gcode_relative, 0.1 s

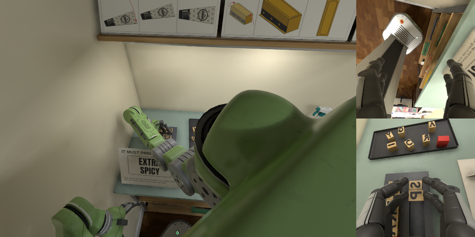R 468 -415 879, -47 -43 -77, -57 81 -10, 28, tips 18 -22 147, 18 22 147, -18 23 147, -18 -22 147. L 250 1 968, -22 -21 -95, 69 -72 0, 126, tips 18 74 147, 18 -74 147, -18 -74 147, -18 74 147. Base. Head -50 49. Camera 83 -61 1632, 42 -51 -75, -77 -64 0

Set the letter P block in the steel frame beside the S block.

T1 G91 G1 X-0.4 Y0.7 Z-0.8 A0.0 B0.0 C0.0 S28.4
